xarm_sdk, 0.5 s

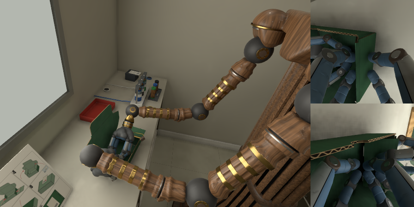R 703 69 37, 11 77 -63, 76 34 55, 16, tips 0 -20 178, 15 0 178, 0 16 178, -16 0 177. L 710 131 55, -7 -50 -87, -61 71 -35, 42, tips 0 31 179, 30 0 179, 0 -31 179, -31 0 179. Base. Camera 501 673 846, 4 -83 -56, -98 -13 12
right.set_servo_cartesian([703.4, 68.9, 37.5, 138.5, -33.3, 140.3])
right.set_gripper_position(71)
right.move_thumb(0.0, -20.4, 178.2)
right.move_index(15.1, 0.2, 177.7)
right.move_middle(0.2, 15.6, 177.8)
right.move_ring(-15.8, 0.2, 177.5)
left.set_servo_cartesian([710.2, 131.1, 54.8, -157.8, -20.7, -147.3])
left.set_gripper_position(183)
left.move_thumb(0.0, 30.6, 179.3)
left.move_index(30.2, 0.0, 179.1)
left.move_middle(-0.2, -31.0, 178.7)
left.move_ring(-30.8, -0.2, 178.8)
base.move(0.0, 0.0, 0.0)

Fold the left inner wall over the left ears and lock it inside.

right.set_servo_cartesian([704.9, 75.6, 30.7, 137.9, -33.7, 140.2])
right.set_gripper_position(65)
right.move_thumb(0.0, -17.6, 179.4)
right.move_index(17.3, 0.2, 179.2)
right.move_middle(0.3, 17.7, 179.2)
right.move_ring(-17.6, 0.2, 179.0)
left.set_servo_cartesian([710.8, 131.5, 53.7, -157.8, -20.7, -147.2])
left.set_gripper_position(169)
left.move_thumb(0.0, 30.6, 178.3)
left.move_index(28.6, 0.6, 178.1)
left.move_middle(-2.6, -28.5, 178.0)
left.move_ring(-30.1, -1.8, 177.8)
